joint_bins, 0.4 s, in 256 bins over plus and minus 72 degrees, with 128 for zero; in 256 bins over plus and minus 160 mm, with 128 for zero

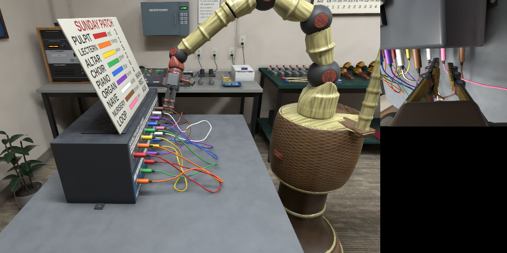R joints 23 19 37 73 42 51 -29, 702 -130 95, 32 43 -84, -27 -81 -52, 19. Torso joints 183. Base. Camera 897 823 494, -27 -87 -42, -95 30 -1

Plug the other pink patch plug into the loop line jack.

133 112 127 144 115 115 159 57 128 128 128 128
